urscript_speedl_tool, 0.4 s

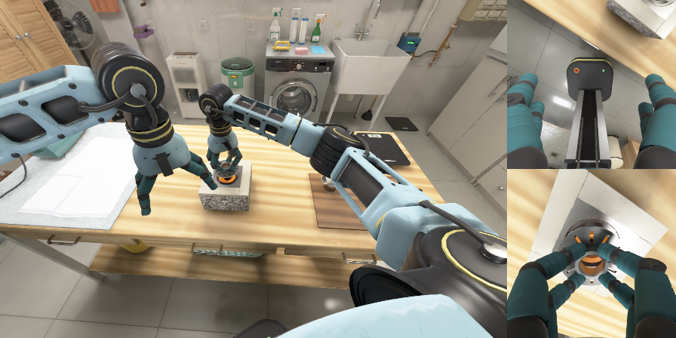R -90 450 447, 0 100 0, -89 0 -45, 11, tips 19 -13 130, 19 14 130, -19 15 131, -19 -15 130. L -152 315 243, 0 100 0, 89 0 46, 112, tips 19 66 131, 19 -66 131, -19 -66 131, -19 66 131. Base. Camera 592, 0 72 69, 100 0 0

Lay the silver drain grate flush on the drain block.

speedl(in_tool([0.003, 0.000, 0.067, -0.03, -0.03, 0.00]), a=5) # right
rq_move(255) # right
set_thumb([0.000, -0.002, 0.002]) # right
set_index([0.003, -0.002, 0.000]) # right
set_middle([0.003, -0.004, -0.002]) # right
set_ring([0.003, 0.000, 0.000]) # right
speedl(in_tool([0.000, 0.000, 0.000, 0.00, 0.00, 0.00]), a=5) # left
rq_move(0) # left
set_thumb([0.000, 0.000, 0.000]) # left
set_index([0.000, 0.000, 0.000]) # left
set_middle([0.000, 0.000, 0.000]) # left
set_ring([0.000, 0.000, 0.000]) # left
set_base([0.000, 0.000, 0.000])
